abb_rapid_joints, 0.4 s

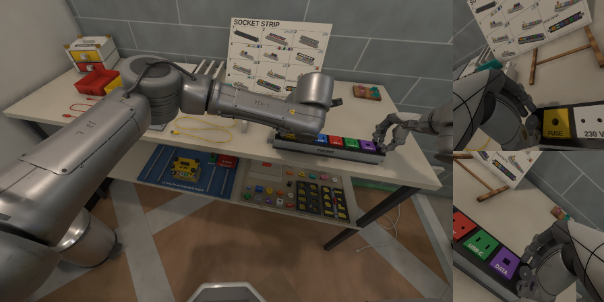R joints 24 104 -47 125 48 -42 70, 536 -511 917, 1 -1 -100, 98 -18 1, 29, tips 15 28 134, 26 73 135, 6 73 135, -11 43 71. L joints 93 6 -86 86 56 -91 114, 617 -203 917, 0 0 -100, -97 -23 0, 29, tips 15 -28 134, 26 -73 135, 7 -73 135, -11 -44 71. Torso joints 664. Base. Camera 133 -6 1360, 66 -2 -75, -3 -100 0
T_ROB_R: MoveAbsJ [24.5,104.0,-47.2,125.5,48.5,-42.1,70.1], vmax, fine, tool0;
T_ROB_R: g_MoveTo 28.5;
T_ROB_R: Set_thumb [14.9,28.2,133.7];
T_ROB_R: Set_index [25.8,72.9,135.1];
T_ROB_R: Set_middle [6.3,72.9,135.2];
T_ROB_R: Set_ring [-11.0,43.2,71.3];
T_ROB_L: MoveAbsJ [92.6,6.5,-85.6,86.2,55.7,-91.5,114.4], vmax, fine, tool0;
T_ROB_L: g_MoveTo 28.6;
T_ROB_L: Set_thumb [14.9,-28.1,133.9];
T_ROB_L: Set_index [25.7,-72.6,135.0];
T_ROB_L: Set_middle [6.8,-73.1,135.1];
T_ROB_L: Set_ring [-10.7,-43.6,70.9];
Set_torso [663.9];
Set_base [0.0,0.0,0.0];

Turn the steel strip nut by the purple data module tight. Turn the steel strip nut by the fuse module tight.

T_ROB_R: MoveAbsJ [23.5,103.1,-47.8,124.7,46.6,-41.2,70.9], vmax, fine, tool0;
T_ROB_R: g_MoveTo 28.3;
T_ROB_R: Set_thumb [14.8,28.4,133.7];
T_ROB_R: Set_index [26.6,72.8,135.2];
T_ROB_R: Set_middle [7.0,73.5,135.0];
T_ROB_R: Set_ring [-11.0,43.0,71.1];
T_ROB_L: MoveAbsJ [92.7,2.3,-85.6,82.9,55.4,-92.0,114.9], vmax, fine, tool0;
T_ROB_L: g_MoveTo 18.0;
T_ROB_L: Set_thumb [14.6,-28.5,133.8];
T_ROB_L: Set_index [25.6,-72.2,135.0];
T_ROB_L: Set_middle [6.9,-73.5,135.1];
T_ROB_L: Set_ring [-10.7,-43.6,71.1];
Set_torso [673.8];
Set_base [0.1,0.2,0.1];
